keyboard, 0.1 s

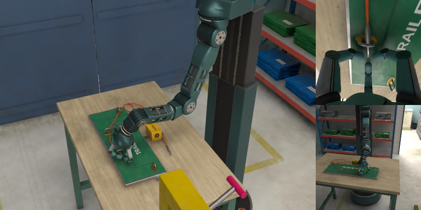R -154 1301 1492, 0 100 0, 100 0 3, 22, tips 0 -20 136, 17 10 136, -17 10 136. Base. Camera 2148, 0 56 83, 100 0 0

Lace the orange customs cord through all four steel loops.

> f1
